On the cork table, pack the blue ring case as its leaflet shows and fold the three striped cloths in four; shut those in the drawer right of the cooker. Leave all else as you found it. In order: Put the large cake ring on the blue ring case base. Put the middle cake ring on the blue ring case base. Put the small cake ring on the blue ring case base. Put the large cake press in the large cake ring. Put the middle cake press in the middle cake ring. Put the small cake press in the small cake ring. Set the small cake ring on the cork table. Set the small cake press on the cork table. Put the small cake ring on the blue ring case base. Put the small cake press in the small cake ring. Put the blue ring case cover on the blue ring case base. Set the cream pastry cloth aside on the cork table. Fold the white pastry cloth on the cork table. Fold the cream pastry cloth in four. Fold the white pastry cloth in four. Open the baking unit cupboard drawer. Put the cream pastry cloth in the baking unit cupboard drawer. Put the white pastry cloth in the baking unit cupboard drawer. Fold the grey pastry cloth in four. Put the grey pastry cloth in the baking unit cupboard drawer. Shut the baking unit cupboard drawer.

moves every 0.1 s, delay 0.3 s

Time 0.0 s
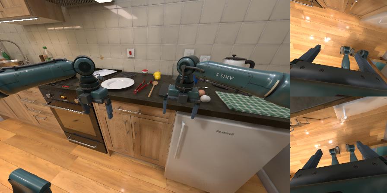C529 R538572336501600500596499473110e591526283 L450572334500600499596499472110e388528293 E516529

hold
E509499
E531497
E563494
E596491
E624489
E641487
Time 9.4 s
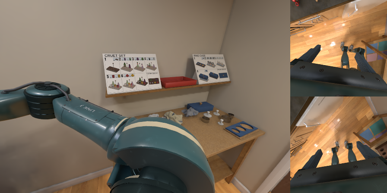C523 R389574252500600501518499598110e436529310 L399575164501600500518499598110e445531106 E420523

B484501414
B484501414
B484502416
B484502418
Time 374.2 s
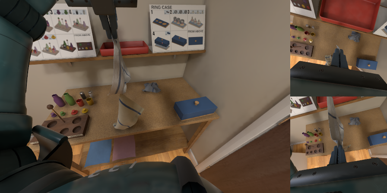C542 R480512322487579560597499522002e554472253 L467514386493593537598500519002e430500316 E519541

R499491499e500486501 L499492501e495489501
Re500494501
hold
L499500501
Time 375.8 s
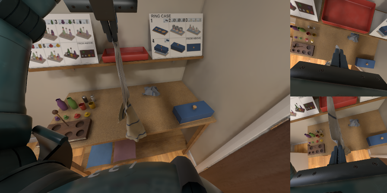C542 R480514322487579560597500522002e554473254 L467516386493593537598500519002e429503317 E519541

hold
hold
hold
hold
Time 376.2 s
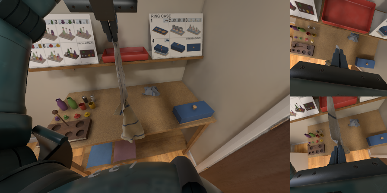C542 R480514322487579560597500522002e554473254 L467516386493593537598500519002e429503317 E519541

hold
hold
hold
hold
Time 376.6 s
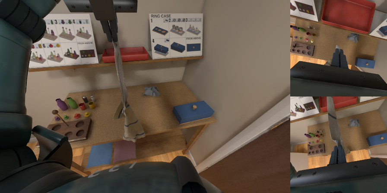C542 R480514322487579560597500522002e554473254 L467515386493593537598500519002e429503317 E519541

hold
hold
hold
hold
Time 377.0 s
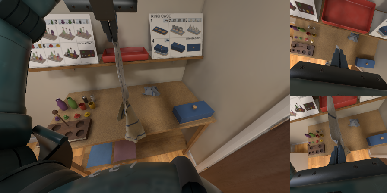C542 R480514322487579560597500522002e554473254 L467515386493593537598500519002e429503317 E519541

hold
hold
hold
hold
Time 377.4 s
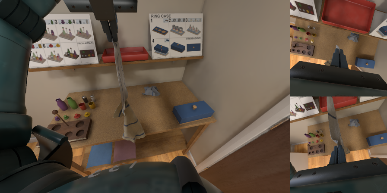C542 R480514322487579560597500522002e554473254 L467515386493593537598500519002e429503317 E519541

hold
hold
hold
hold
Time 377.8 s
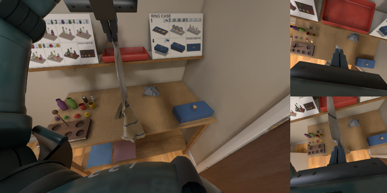C542 R480514322487579560597500522002e554473254 L467515386493593537598500519002e429503317 E519541

hold
hold
hold
hold
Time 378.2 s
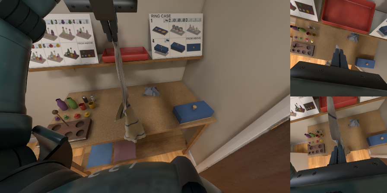C542 R480514322487579560597500522002e554473254 L467515386493593537598500519002e429503317 E519541

hold
hold
hold
Re502503504
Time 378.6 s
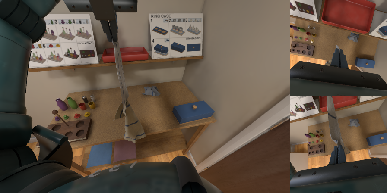C542 R480514322487579560597500522002e554473254 L467515386493593537598500519002e429503317 E519541

Re505507510
Re506509513
R494501503499499502500 L493501504500499502500
R486503506498497505500 L484503507499498505500
R479504508498496506500 L478504510499497508500
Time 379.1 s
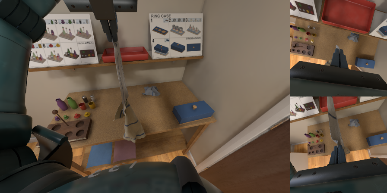C542 R480514322487579560597500522002e555474256 L467515386493593537598500519002e429502317 E519541

R478504509498495506500 L477505511499496509500
R478504509498495507500 L477505511499496508500
R479504509498495508500 L478504510499497508500
R478504509498495507500 L477504510499497509500
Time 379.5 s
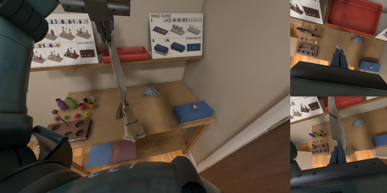C542 R474515325479579558596506526002e554478261 L461516389484592535597508522002e430502317 E519541

R478504509498495507500 L477504511499497509500
R477504509499495507500 L477504511499497508500
R478503509499495507500 L478504510499497508500
R479505508498495507500 L480504509499497508500
